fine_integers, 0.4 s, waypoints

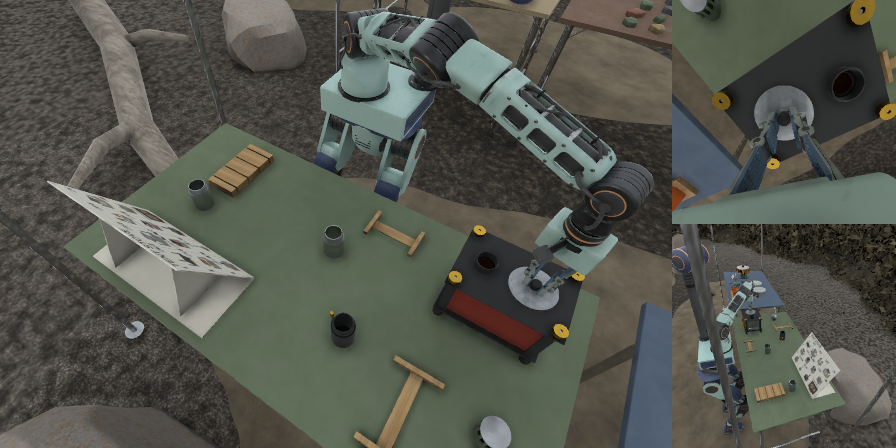R 335 601 187, -2 2 -100, -26 -96 -1, 21. Base. Camera 864 450 866, -50 -33 -80, -55 84 0
33460,60129,18691,-30985,4176,298,2101,0,0,0

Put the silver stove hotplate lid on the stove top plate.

33459,60129,18690,-30974,4171,294,6999,-2,10,0
